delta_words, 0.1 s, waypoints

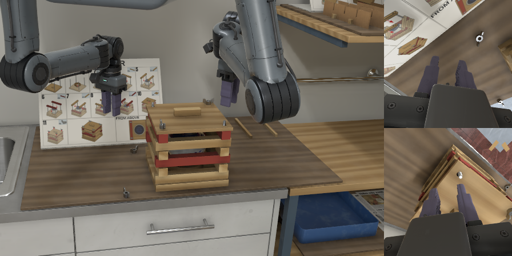R 120 417 1233, -4 100 2, -49 0 -87, 30. L -242 534 1425, 0 100 0, 82 0 -57, 30. Base. Camera 680, 2 38 92, 100 -4 0

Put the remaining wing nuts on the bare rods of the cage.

R right 0 tipaway 0 L up 1 tipaway 0 B463540354
